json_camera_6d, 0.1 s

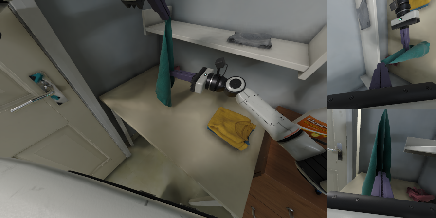R 41 -169 509, -82 -35 44, 56 -62 54, 2. L 4 -300 344, 42 -8 91, -33 91 24, 1. Base. Head 14 49. Camera 1287, 0 -66 -75
{"right": {"position": [0.041, -0.169, 0.509], "rotation": [-0.086, -0.697, -0.712, 0.561, -0.624, 0.544], "gripper": 0.002}, "left": {"position": [0.004, -0.300, 0.344], "rotation": [0.845, 0.400, -0.353, -0.334, 0.913, 0.236], "gripper": 0.001}, "base": [0.000, 0.000, 0.000], "head": [0.251, 0.851]}

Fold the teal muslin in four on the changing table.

{"right": {"position": [0.042, -0.162, 0.516], "rotation": [-0.092, -0.702, -0.707, 0.561, -0.623, 0.545], "gripper": 0.005}, "left": {"position": [0.004, -0.301, 0.343], "rotation": [0.845, 0.400, -0.354, -0.331, 0.912, 0.241], "gripper": 0.000}, "base": [0.000, 0.000, -0.001], "head": [0.250, 0.849]}
